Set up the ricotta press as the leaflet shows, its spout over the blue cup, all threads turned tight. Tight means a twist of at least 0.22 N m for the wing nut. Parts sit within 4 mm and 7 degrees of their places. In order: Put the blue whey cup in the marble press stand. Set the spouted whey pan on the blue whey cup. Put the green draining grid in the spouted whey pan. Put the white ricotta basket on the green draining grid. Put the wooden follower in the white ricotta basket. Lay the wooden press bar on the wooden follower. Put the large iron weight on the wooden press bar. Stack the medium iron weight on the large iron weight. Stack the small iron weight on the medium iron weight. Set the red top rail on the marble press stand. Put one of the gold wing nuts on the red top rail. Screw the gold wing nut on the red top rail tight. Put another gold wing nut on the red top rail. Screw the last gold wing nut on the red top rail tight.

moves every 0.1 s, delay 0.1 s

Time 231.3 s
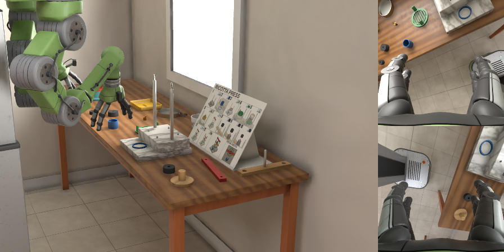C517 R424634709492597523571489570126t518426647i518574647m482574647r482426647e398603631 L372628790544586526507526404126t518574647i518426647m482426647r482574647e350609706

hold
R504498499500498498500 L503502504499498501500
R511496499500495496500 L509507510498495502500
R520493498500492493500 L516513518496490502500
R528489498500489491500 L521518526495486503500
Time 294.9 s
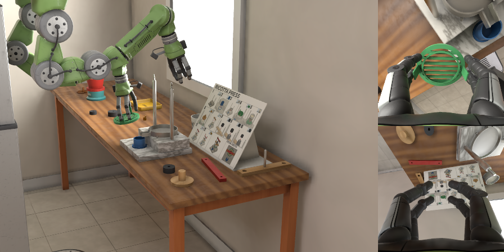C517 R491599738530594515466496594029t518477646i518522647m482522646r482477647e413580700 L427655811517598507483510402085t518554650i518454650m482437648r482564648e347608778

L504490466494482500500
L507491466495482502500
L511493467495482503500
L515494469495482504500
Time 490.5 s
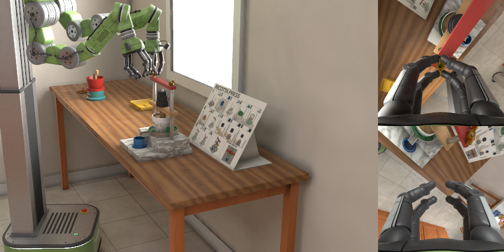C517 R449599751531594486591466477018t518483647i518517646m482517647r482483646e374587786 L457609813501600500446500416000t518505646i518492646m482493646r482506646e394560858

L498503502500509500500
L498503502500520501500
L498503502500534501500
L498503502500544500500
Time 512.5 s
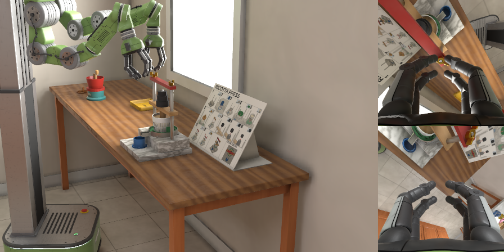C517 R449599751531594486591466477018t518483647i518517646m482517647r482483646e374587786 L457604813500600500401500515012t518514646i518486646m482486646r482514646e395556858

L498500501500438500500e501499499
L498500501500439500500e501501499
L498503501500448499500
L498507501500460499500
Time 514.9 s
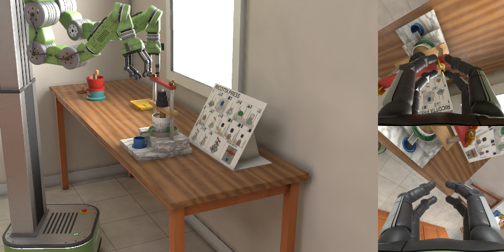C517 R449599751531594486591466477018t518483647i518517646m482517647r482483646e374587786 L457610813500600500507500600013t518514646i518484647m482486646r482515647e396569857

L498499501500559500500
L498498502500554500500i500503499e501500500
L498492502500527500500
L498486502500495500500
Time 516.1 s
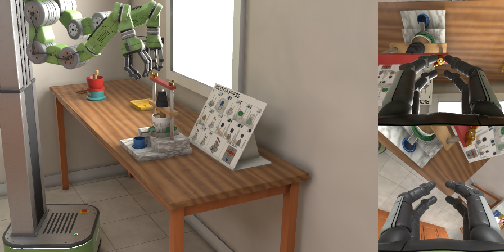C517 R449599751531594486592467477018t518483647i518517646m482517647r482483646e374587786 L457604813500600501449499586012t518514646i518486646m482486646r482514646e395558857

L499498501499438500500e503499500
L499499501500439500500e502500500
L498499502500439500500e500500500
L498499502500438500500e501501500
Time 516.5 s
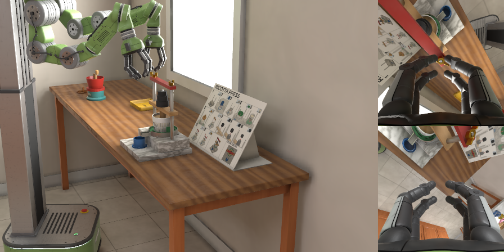C517 R449599751531594486591466477018t518483647i518517646m482517647r482483646e374587786 L457604813499600500401499515012t518514646i518486646m482486646r482514646e396557858

L498500502500438499500e501501500
L498500501500439499500e501499500
L498503501500448500500
L498507501500460500500e501502500
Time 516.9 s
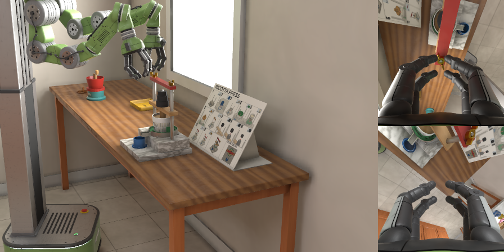C517 R449599751531594486591466478018t518483647i518517646m482517647r482483646e374587786 L457604813500600500425500434012t518514646i518486646m482486646r482514646e395557858

L499512501500477500500
L499515501t500498500i500501500m500502500r500498500
L499510502t500496500i500504500m500504500r500496500
Lr500496500
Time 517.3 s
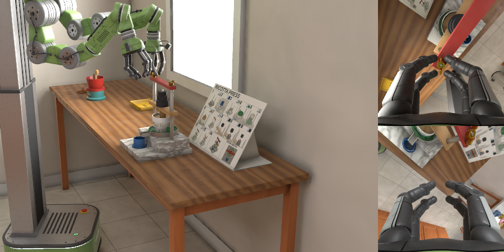C517 R449599751531594486591467477018t518483647i518517646m482517647r482483646e374587786 L457610813499600500446500416011t518513646i518486646m482486646r482513646e395559858

L498499501t500496500m500504500r500495500
Lt500496500i500504500m500504500r500495500
Lt500501500m500504500r500495500
Li500504500m500499500r500495500
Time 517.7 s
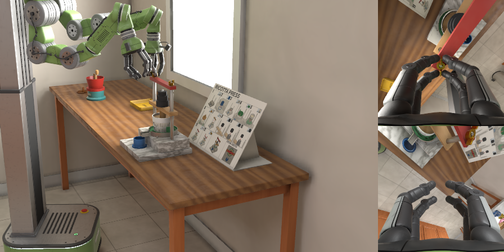C517 R449599751531594486591466477018t518483647i518517646m482517647r482483646e374587786 L457610813499600500446500416002t518509647i518491646m482490647r482508647e395560858

Lt500496499i500504499m500505498r500495498
Lt500487495i500516492m500517492r500483491
Lt500479490i500526485m500528484r500472483
L498499502500502500500t500478488i500529482m500531481r500470480
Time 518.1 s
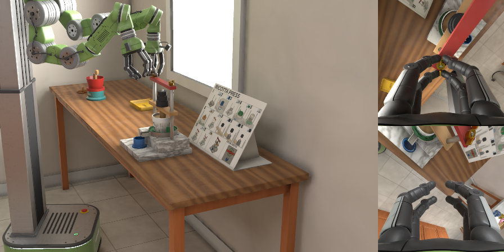C517 R449599751531594486591466477018t518483647i518517646m482517647r482483646e374587786 L457610813499600500446500416000t518508646i518493646m482492646r482506646e395560858

L498499502500513500500t500479488
L499498502500528500500
L499498502500544500500
Re501499499 L499498502499555500500i500529482e503512498
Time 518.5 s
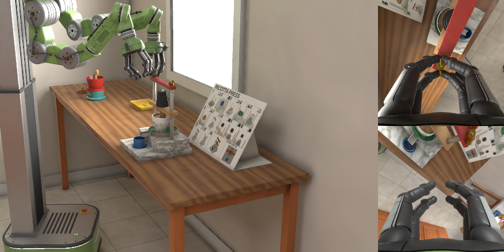C517 R449599751531594486591466477018t518483647i518517646m482517647r482483646e374587786 L457610813499600500426500433000t518507646i518493646m482493646r482506646e395560858

L498498501499560500500
L499498501500560500500
L499498501500561500500
L498498501500561500500
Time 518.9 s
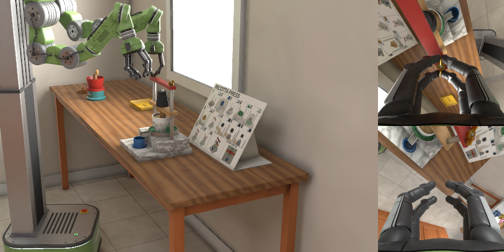C517 R449599751531594486592466478018t518483647i518517646m482517647r482483646e374587786 L457610813499600500401499512000t518507646i518493646m482493646r482506646e396565857

L498499501500561500500
L498499501500561500500
L498498501499561500500
L498498501500561500500
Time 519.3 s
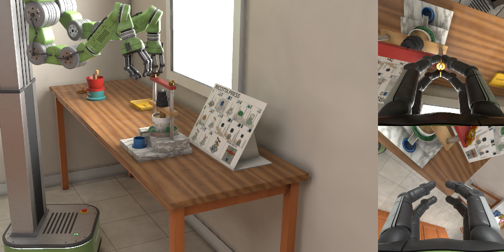C517 R449599751531594486591467478018t518483647i518517646m482517647r482483646e374587786 L457610813500600500446499584000t518507646i518493646m482493646r482506646e396568857

L498498501500561500500
L498498501500561500500e501500500
L498498501500561500500
L498499501500561500500e501499500
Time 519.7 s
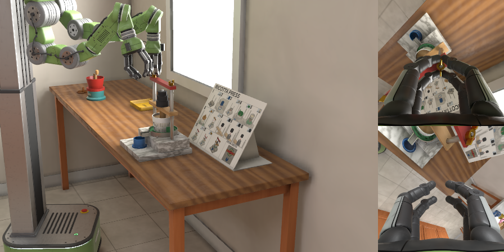C517 R449599751531594486591467477018t518483647i518517646m482517647r482483646e374587786 L457610813500600500530500595000t518507646i518493646m482493646r482506646e397570856

L498499501500561500500
L498498502500561500500e501500500
L498498502500561500500
L498498502500560500500
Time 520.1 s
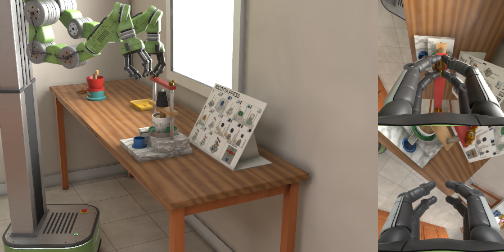C517 R449599751531594486591467477018t518483647i518517646m482517647r482483646e374587786 L457610813500600500592500538000t518507646i518493646m482493646r482506646e397571856

L498498502500552500500
L498498502500543500500i500528482m500528482r500470482
L498498502500535500500
L498498502499527500500t500482489m500526483
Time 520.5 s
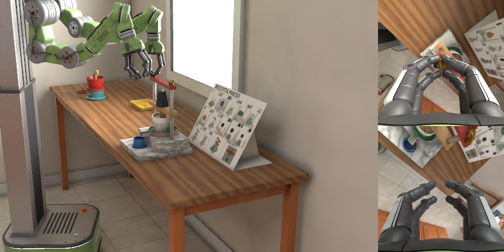C517 R449599751531594486591466477018t518483647i518517646m482517647r482483646e373586786 L457611813500600500595500470000t519505645i518491646m482495645r482509647e397572856

L498498502500516500500
Le498491502
Lt500485490i500532481m500525484r500467480e497490501
hold
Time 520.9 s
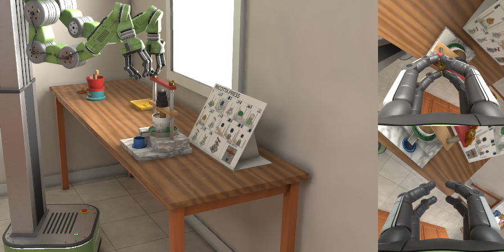C517 R449599751531594486591467477018t518483647i518517646m482517647r482483646e374586786 L457610813500600500589500454000t519503644i518489646m482496645r482510647e397572856

hold
Lt499488494i500525487m500519489r500474487
Lt500496498i500509497m500507497r500491497
Lt500501500i500499500m500499500r500500501
Lt500501500m500499500r500501500
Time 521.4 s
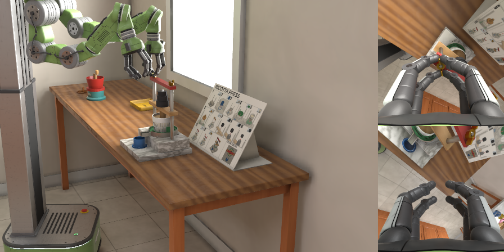C517 R449599751531594486591466477018t518483647i518517646m482517647r482483646e374586786 L457610813500600500589500454000t519504645i518489647m482495645r482511648e397571856

Lt500501499i500499499m500498499r500501499
Lt500502500i500499500m500498500r500501499
Lt500506500i500495500m500493500r500504499
Lt500509501i500493500m500491501r500506499
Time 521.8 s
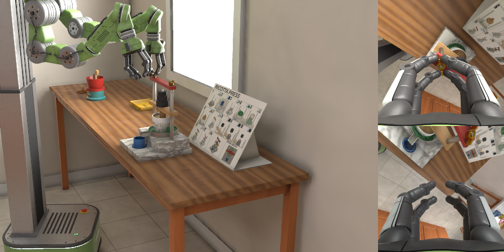C517 R449599751531594486591466477018t518483647i518517646m482517647r482483646e374586786 L457610813500600500588500453005t519507645i518486647m482493645r482513647e397571856

Lt500508501i500495500r500504499
Lt500505501i500499500m500495501
Li500502500
Lr500499500
Lt500501501
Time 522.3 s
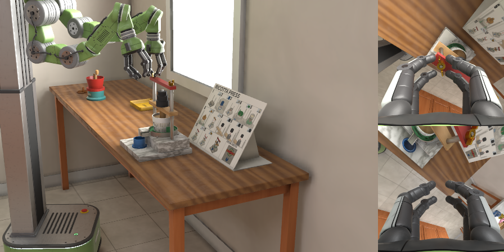C517 R449599751531594486591466477018t518483647i518517646m482517647r482483646e374586786 L457610813500600500588500452018t519516646i518483647m482484646r482518646e397571856

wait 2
L498489502
L498480503499500499500t500503500i500497500m500497500r500503500
L497477508498500497500t500508500i500492500m500491500r500508500
L496480515498499496500t500513500i500487500m500486500r500514500
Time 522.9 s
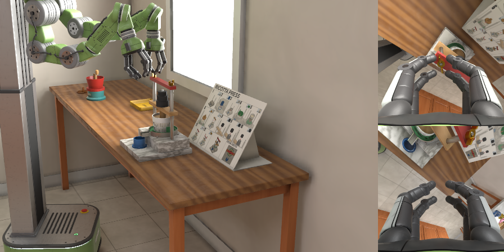C517 R449599751531594486591467477018t518483647i518517646m482517647r482483646e374586786 L457606814500600500588500452019t519518647i518483647m482483646r482517646e397569856

L495484526497498493500t500516500i500483500m500483500r500517500
L493487537495497490500t500513500i500486500m500486500r500514500
L491490547495496489500
L491492552495496490500
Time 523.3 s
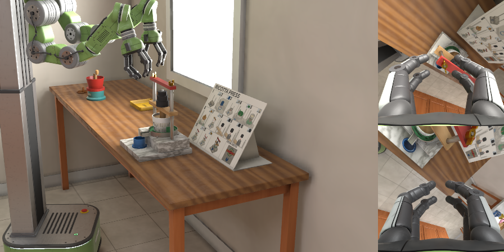C517 R449599751531594486592467477018t518483647i518517646m482517647r482483646e374586786 L456600823511599495588488455053t519535647i518466647m482466646r482534646e392574864

L492496554496496492500
L493499553497495493500
L493500550498495494500
L493501545499496495500
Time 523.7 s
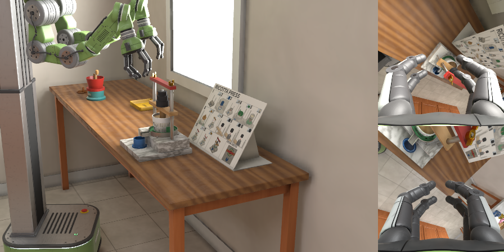C517 R449599752531594486592467477018t518483647i518517646m482517647r482483646e374586786 L453597844525596489588473462059t519538647i518462647m482462646r482538646e382583878

L495501535499497496500
L496500525499498497500
L498500514
L499500506
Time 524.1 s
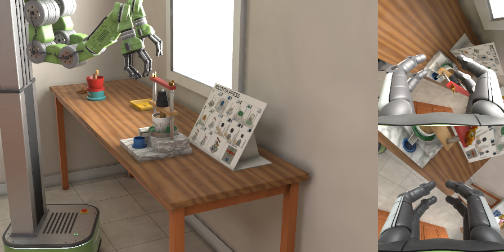C517 R449599751531594486591467477018t518483647i518517646m482517647r482483646e374586786 L451597858532594488588466466059t519538647i518462647m482462646r482538646e377589886

hold
hold
hold
hold
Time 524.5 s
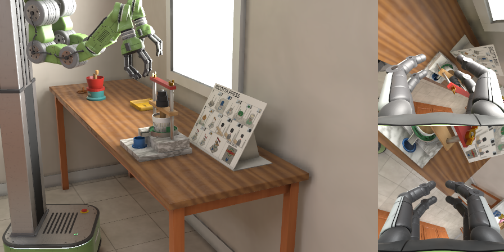C517 R449599751531594486592467477018t518483647i518517646m482517647r482483646e374586786 L452598860532594488588466467059t519538647i518462647m482462646r482538646e376589886

hold
hold
hold
hold
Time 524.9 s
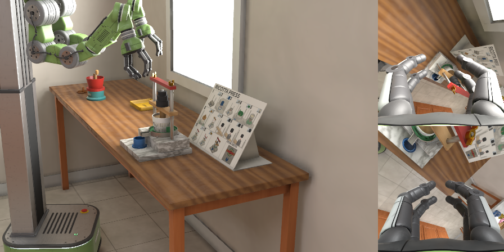C517 R449599751531594486591466477018t518483647i518517646m482517647r482483646e374586786 L452598860532594488588466467059t519538647i518462647m482462646r482538646e376589886

hold
hold
hold
hold
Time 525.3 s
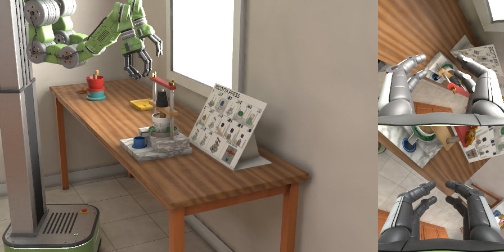C517 R449599751531594486591467477018t518483647i518517646m482517647r482483646e374586786 L452598860532594488588466467059t519538647i518462647m482462646r482538646e376589886

done
